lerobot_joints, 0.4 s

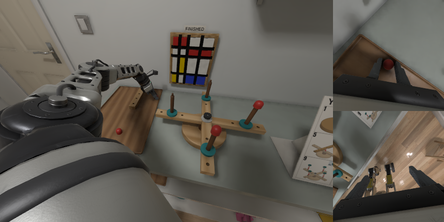R joints 115 49 -92 116 -68 98 -112, 363 -178 269, 0 0 -100, 0 -100 0, 110. L joints 65 71 -86 43 126 -58 112, 471 608 23, 42 -21 -88, -44 -90 0, 35. Torso joints 389. Base. Head 49 41. Camera 95 64 470, 49 57 -66, 76 -65 0
{"right_j1.pos": 114.8, "right_j2.pos": 49.5, "right_j3.pos": -91.8, "right_j4.pos": 116.3, "right_j5.pos": -67.9, "right_j6.pos": 97.9, "right_j7.pos": -111.8, "right_grip.pos": 100, "left_j1.pos": 65.4, "left_j2.pos": 71.1, "left_j3.pos": -85.5, "left_j4.pos": 43.0, "left_j5.pos": 126.0, "left_j6.pos": -58.1, "left_j7.pos": 112.2, "left_grip.pos": 32, "t1.pos": 389.1, "forward.pos": 0.0, "left.pos": 0.0, "turn_left.pos": 0.0, "pan.pos": 49.2, "tilt.pos": 41.3}

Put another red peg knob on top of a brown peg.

{"right_j1.pos": 114.8, "right_j2.pos": 49.5, "right_j3.pos": -91.8, "right_j4.pos": 116.3, "right_j5.pos": -67.9, "right_j6.pos": 97.9, "right_j7.pos": -111.8, "right_grip.pos": 100, "left_j1.pos": 65.4, "left_j2.pos": 71.2, "left_j3.pos": -85.5, "left_j4.pos": 43.1, "left_j5.pos": 126.0, "left_j6.pos": -58.1, "left_j7.pos": 112.3, "left_grip.pos": 0, "t1.pos": 389.1, "forward.pos": 0.0, "left.pos": 0.0, "turn_left.pos": 0.0, "pan.pos": 49.2, "tilt.pos": 41.3}
